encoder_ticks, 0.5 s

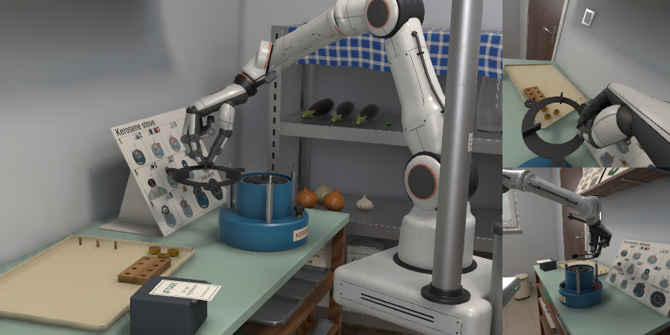R joints 6 18 95 30 71 -100, 641 112 207, -8 20 -98, 59 80 11, 0, tips 22 57 176, 33 79 178, 9 77 177, -15 61 79, -31 60 72. Torso joints 457. Base. Camera -789 1433 607, 68 -70 -21, -72 -70 2
2118,2256,3130,2391,2859,914,0,22,57,176,33,79,178,9,77,177,-15,61,79,-31,60,72,457,0,0,2048

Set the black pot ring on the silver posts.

2274,2270,3055,2285,3091,809,1,24,85,164,30,64,172,8,65,172,-15,62,79,-31,60,72,457,0,0,2048
